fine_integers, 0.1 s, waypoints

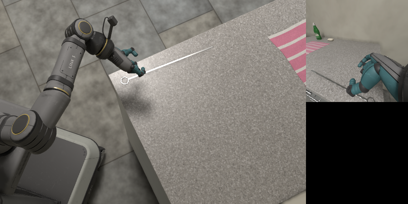R 404 -376 116, 49 -49 -72, -71 -70 0, 25, tips 13 13 90, 13 65 92, 5 36 62. Camera -15 -547 1178, 28 8 -96, 32 -95 1
40445,-37585,11573,24686,-10315,9988,2533,1348,1297,9028,1318,6538,9160,547,3641,6222

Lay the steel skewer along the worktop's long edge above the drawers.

done
